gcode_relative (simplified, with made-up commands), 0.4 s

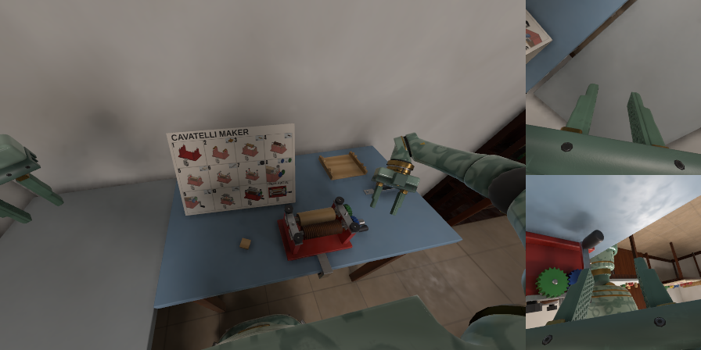R 364 -455 99, -60 46 -66, -61 -80 -1, 49. L 387 350 317, 0 -1 -100, -62 79 -1, 36. Base. Camera 144 -15 591, 66 -13 -74, -19 -98 0

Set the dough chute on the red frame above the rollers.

T1 G91 G1 X18.6 Y-25.8 Z1.9 A-5.5 B-7.8 C24.3 S60.1
